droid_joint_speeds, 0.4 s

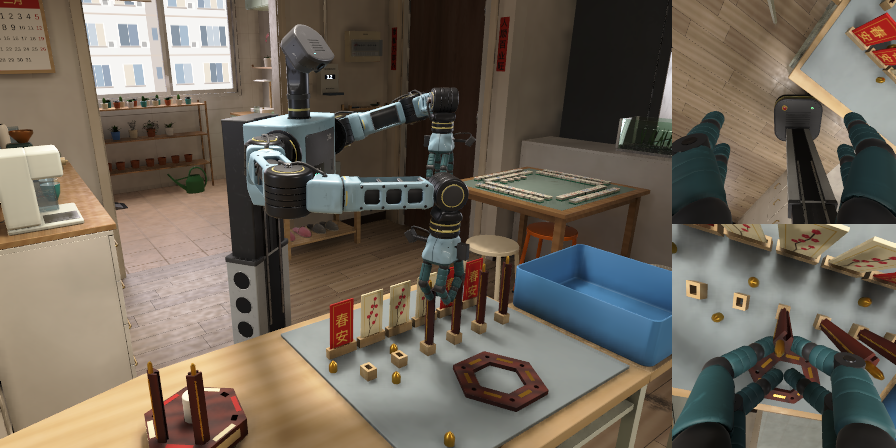R joints 86 57 -88 86 -92 88 140, 526 -326 154, 0 0 -100, 35 94 0, 9, tips 19 -13 130, 19 12 130, -19 7 129, -19 -9 129. L joints 108 41 -89 107 -74 98 -23, 430 130 291, 0 0 -100, 0 -100 0, 112, tips 19 66 131, 19 -66 131, -19 -66 131, -19 66 131. Torso joints 756. Base. Camera 677 -1262 620, -36 88 -32, 93 37 -1

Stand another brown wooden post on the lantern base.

[0.03, 0.00, 0.02, 0.00, 0.02, 0.05, 0.01, 1.00, 0.000, 0.018, -0.009, 0.000, -0.026, -0.018, 0.000, -0.023, -0.014, 0.000, 0.023, -0.015, 0.00, 0.00, 0.00, 0.00, 0.00, 0.00, 0.00, 0.00, 0.000, 0.000, 0.000, 0.000, 0.000, 0.000, 0.000, 0.000, 0.000, 0.000, 0.000, 0.000, 0.000, 0.000, 0.000, 0.000]
